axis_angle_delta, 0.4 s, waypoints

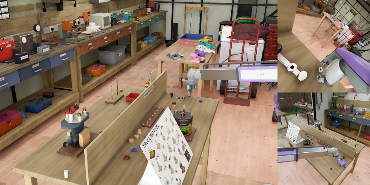R 739 -408 28, 0 0 -100, 16 -99 0, 28, tips 15 27 122, 24 70 124, 6 69 123, -9 32 78, -18 32 70. Base. Camera 333 1837 907, 33 -87 -36, -94 -35 0

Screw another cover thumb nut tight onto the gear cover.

position: 0.0 0.1 -1.2; rotation: -0.27 -0.93 -0.23 0.1; gripper: 2.8; thumb: 0.0 0.0 0.0; index: 0.0 0.1 0.0; middle: 0.0 0.0 0.0; ring: 0.0 -0.1 -0.1; little: 0.0 0.0 0.0
